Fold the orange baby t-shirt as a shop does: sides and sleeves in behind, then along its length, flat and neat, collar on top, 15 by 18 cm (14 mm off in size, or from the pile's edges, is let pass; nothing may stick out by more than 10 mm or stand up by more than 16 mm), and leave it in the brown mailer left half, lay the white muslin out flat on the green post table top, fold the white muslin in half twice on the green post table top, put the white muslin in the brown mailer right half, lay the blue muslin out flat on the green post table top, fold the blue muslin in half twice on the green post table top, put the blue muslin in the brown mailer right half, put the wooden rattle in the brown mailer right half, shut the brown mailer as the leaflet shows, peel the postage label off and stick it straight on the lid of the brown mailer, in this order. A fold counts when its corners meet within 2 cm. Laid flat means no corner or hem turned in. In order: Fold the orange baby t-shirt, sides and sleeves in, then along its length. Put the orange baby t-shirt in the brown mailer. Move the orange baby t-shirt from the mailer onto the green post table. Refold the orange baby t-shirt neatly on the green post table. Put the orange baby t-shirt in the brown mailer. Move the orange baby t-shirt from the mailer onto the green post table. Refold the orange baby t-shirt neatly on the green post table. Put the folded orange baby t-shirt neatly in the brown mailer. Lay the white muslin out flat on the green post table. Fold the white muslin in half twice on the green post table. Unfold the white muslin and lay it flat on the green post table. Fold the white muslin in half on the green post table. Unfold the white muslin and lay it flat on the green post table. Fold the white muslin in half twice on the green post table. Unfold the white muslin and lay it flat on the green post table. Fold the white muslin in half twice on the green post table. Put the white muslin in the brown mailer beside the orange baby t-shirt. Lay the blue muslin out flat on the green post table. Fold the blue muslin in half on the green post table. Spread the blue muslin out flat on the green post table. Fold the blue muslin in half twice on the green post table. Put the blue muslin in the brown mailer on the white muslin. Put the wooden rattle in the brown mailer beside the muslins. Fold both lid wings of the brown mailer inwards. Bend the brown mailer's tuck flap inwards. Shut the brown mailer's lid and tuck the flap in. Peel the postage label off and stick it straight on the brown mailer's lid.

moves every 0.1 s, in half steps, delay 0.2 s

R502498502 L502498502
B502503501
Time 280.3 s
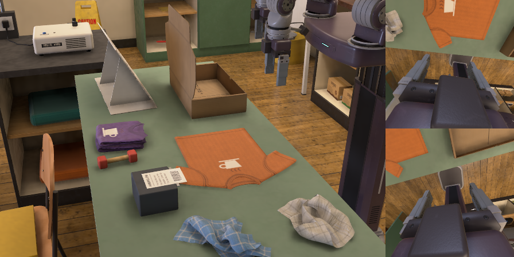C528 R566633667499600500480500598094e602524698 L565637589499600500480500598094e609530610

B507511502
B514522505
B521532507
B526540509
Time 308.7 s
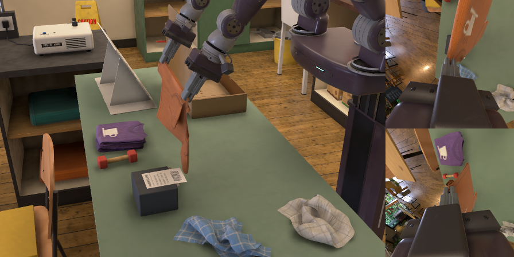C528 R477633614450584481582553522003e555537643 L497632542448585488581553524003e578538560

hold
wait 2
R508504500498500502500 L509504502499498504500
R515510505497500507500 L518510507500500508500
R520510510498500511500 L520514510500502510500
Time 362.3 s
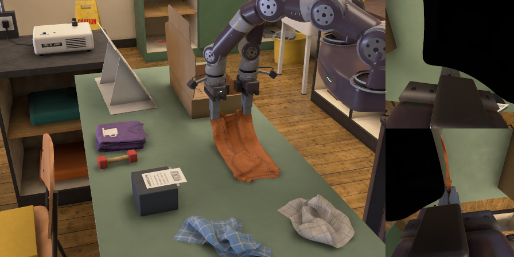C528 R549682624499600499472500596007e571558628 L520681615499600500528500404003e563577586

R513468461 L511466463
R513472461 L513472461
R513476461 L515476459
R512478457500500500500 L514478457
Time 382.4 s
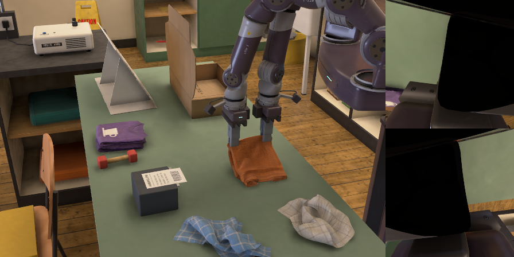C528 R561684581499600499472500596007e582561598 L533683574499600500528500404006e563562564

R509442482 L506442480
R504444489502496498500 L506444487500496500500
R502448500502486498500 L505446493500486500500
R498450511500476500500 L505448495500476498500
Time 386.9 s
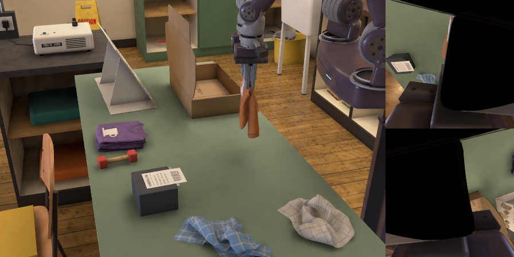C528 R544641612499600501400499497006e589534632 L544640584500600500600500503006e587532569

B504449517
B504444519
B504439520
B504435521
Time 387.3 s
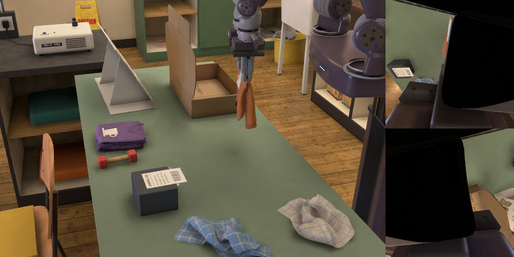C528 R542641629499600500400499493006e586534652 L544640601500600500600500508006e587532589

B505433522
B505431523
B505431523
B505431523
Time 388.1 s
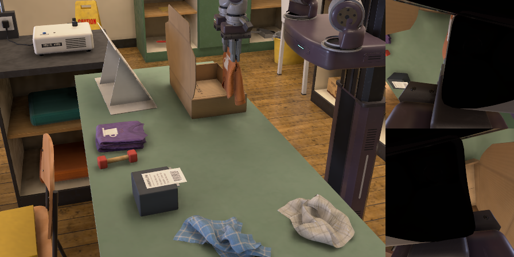C528 R532641675499600500402499479006e572534704 L537640647500600500598500521006e582532641

B504447518
B503453516
B502460514
B502466511
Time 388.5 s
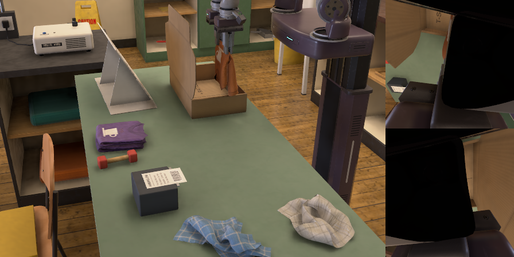C528 R526641694499600500404499473006e565534724 L533640667500600499596500527006e578532661

B502473508
B501482506
B500490504
hold
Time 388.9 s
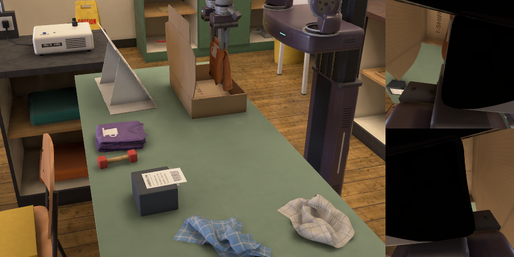C528 R522641704499600500404499470006e561534734 L530640677500600499595500530006e576532672

hold
hold
hold
hold
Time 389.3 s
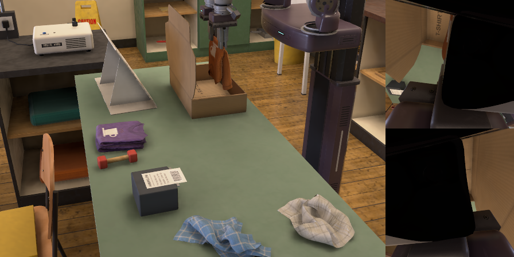C528 R522641704499600500405499470006e560534734 L530640677500600500595500530006e576532673

hold
hold
hold
hold
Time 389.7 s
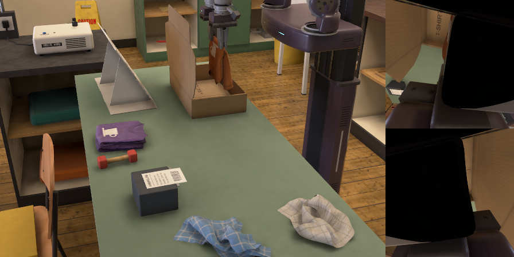C528 R522641705499600500405499470006e560534734 L530640678500600500595500530006e576532673

hold
hold
hold
hold
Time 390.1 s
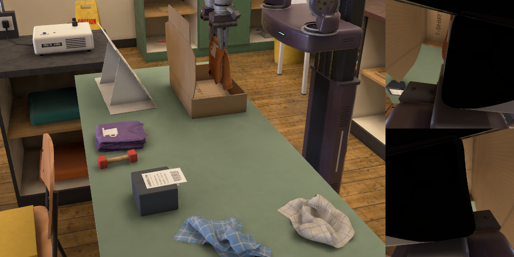C528 R522641704499600500405499470006e560534734 L530640677500600500595500530006e576532673

R498502500499500506500 L498502500497500507500
R492504501496500513500 L494506499496500513500
R488506502495498517500 L490506500495500517500
R486508503494498523500 L486508501492500522500
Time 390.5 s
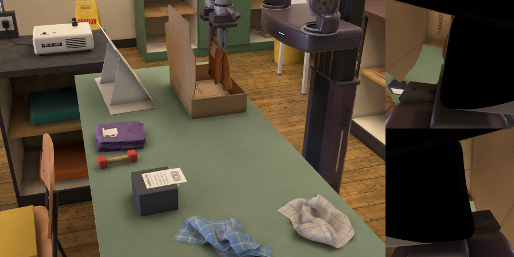C528 R521642705495600499405495470006e561534735 L528641677495600498595505530006e577532673

R482510501493500528500 L482510499491500526500
R480510502491500530500 L481510497491500530500
R478512500491500530500 L479512498491500530500
R477512498489500530500 L480514500491500530500
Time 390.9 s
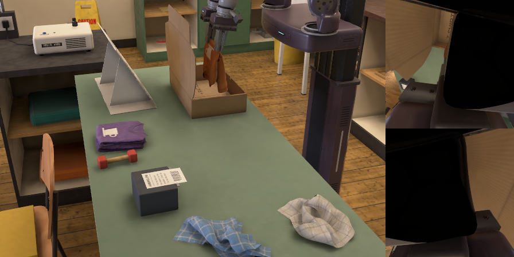C528 R516645705476597494408475471006e564534736 L524644677476597492592525529005e579533675

R477516496489500530500 L477516498491500530500
R475518497492500532500 L477518494491500530500
R471520495494500532500 L474522491491500530500
R468522492493500530500e499536492 L471526487491500528500e522560498
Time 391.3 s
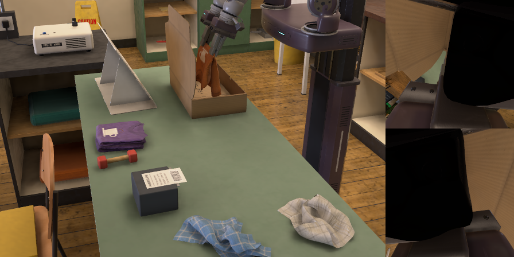C528 R511649704455588487416453473006e571545741 L519648677456589487584546527005e586543675

R465526488491500528500 L469530486491500528500
R463532487489500530500 L465532486491500530500
R466530492491500530500 L470532489491500528500
R472530493493500526500e475540474 L474532493493500526500e481522506
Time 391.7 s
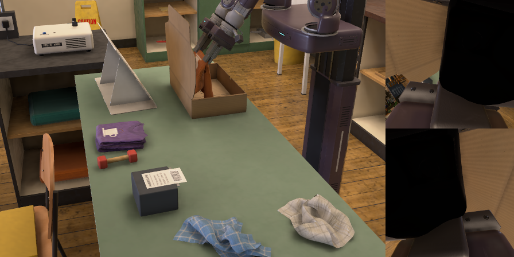C528 R503656702438576483427436476006e570556739 L511655674438577482573564524005e589557675

R477528494494500522500e470530469 L477526494494500522500e461530511
R482520491493500518500 L480522494495500517500
R489510496 L489514496498500511500
R498502500
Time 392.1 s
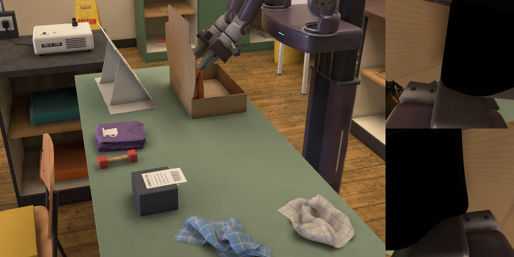C528 R498662700427565479438424479006e565564734 L506661673428566479562575521005e582564677

R502496500499500504500 L504496499498500502500
hold
hold
hold
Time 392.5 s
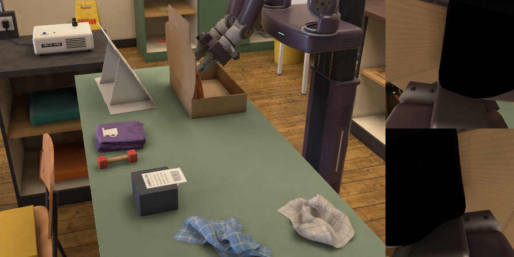C528 R498663700426564479440423480006e565565734 L506662673426564479561577520005e582566677

R500498502
hold
hold
hold
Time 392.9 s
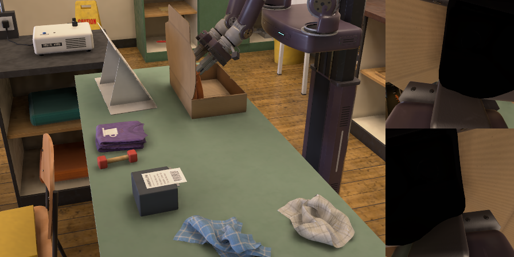C528 R498663700426564479440423480006e565565734 L505662673426564479561577520005e582566677

hold
hold
hold
hold
hold
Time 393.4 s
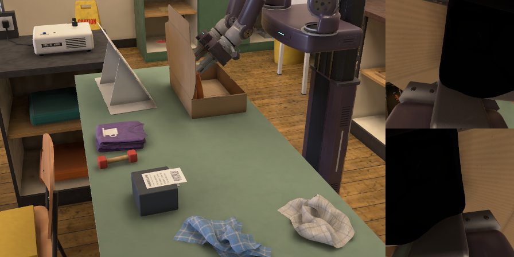C528 R498663700426564479440423480006e565565734 L505662673426564479561577520005e582566677

R495498495500500502500e490500492 L495500495500500502500e490502500
R486500488499500504500e483504483 L486502488499500504500e481504497
R484508489499500504500e483512483 L485508487499500504500e481510497
R490514492499500504500e485516487 L490512490499500504500e482512499
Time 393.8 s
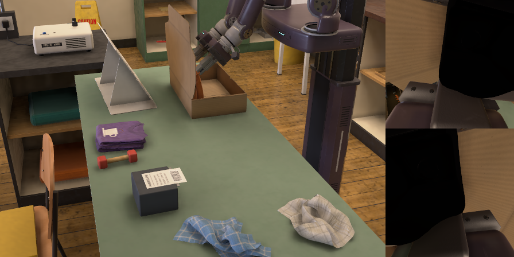C528 R497662699425563479440422480006e563565733 L504662672426563479560577520005e580566677

R504514497e489510486 L506514497498500502500e488510502
R519512505500500500500e493500487 L521514504500500498500
R537510511501500496500 L536512509501500496500
R545508514503500493500 L545508512503500493500
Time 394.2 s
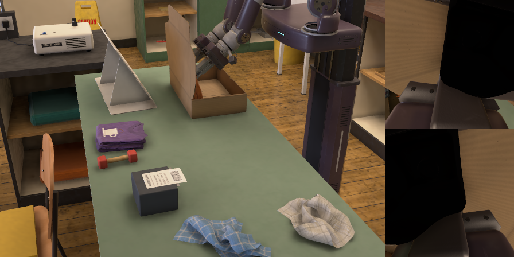C528 R495666698424562478441421481006e561567729 L503665670425562478559578520005e578568677

R545510514502500491500 L547508511502500491500
R543510514502500489500 L545510512502500489500
R541512515504500489500 L541512513502498487500
R541514513504500489500 L541512511504498487500
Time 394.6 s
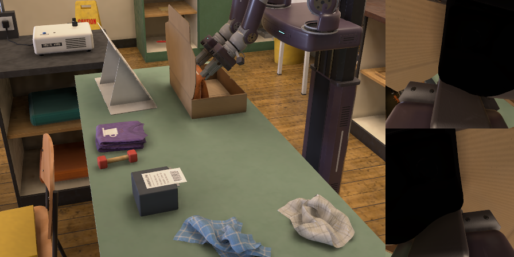C528 R505668700428566479437425479006e564565730 L513668673428566480563575521005e581566678

R541516513504500487500 L541516511504500487500
R541518513505500485500 L541518511503500485500
R539522513505500483500 L541520511505500483500
R539524513505500483500 L541524511505500483500
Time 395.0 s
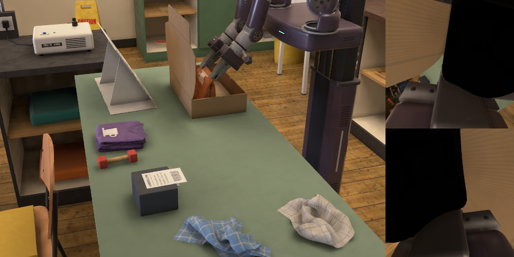C528 R514672703435573481430432477006e566563729 L521671676435573481570568523005e582564680

R537526511505500483500 L539526511505500481500
R535530512506500480500 L536528509506500480500
R535532512506500480500 L534530510506500480500
R532532510505500481500 L534534508505500481500
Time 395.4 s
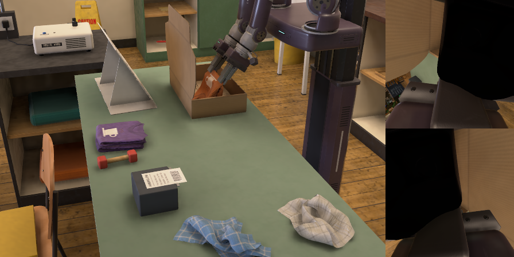C528 R522678705445582484422442475006e566564728 L530677678445582484578557525005e582564680

R530536509505500481500 L530536509505500481500
R526538509506500480500 L528536507506500480500
R524538508508500478500 L523538506506500478500
R520538506506500477500 L521538504506500477500
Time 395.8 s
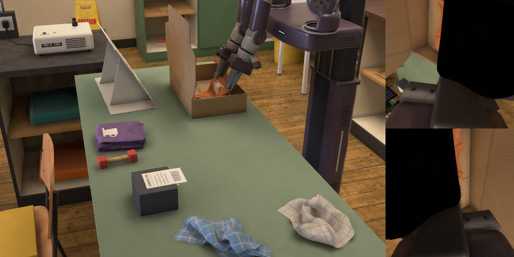C528 R528686707457589488415455473006e564567727 L536685680457590487585545527005e579567681

R515538505506500477500e486512501 L517538505508500476500e445516502
R513540506508500476500e461522479 L515540505508500478500e464508501
R509538504506500478500e454522470 L511538502506500480500
R509534502505500483500e464524480 L506534501505500483500
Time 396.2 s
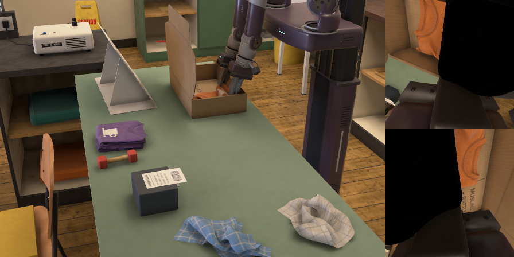C528 R532694708472596492409471471006e558572723 L540694681473596492592528529005e570572681

R507526503504500487500 L506526501503500485500
R505520503502500489500 L504518501504500489500
L504510501
R502502502
